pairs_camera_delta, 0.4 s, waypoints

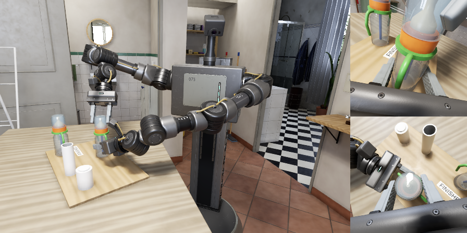R -294 16 840, 2 95 -32, -100 -1 -7, 48. L -295 112 870, -77 10 63, 60 -22 77, 53. Base. Camera 428, 2 -96 -29

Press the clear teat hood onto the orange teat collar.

R: position x=-2 y=+19 z=+6 rotation rx=+0.8 ry=+0.1 rz=-0.1 grip=-9 | L: position x=+0 y=+0 z=+0 rotation rx=+0.0 ry=+0.2 rz=-0.1 grip=-8 | base forward=+0 left=+0 turn_left=+0.0
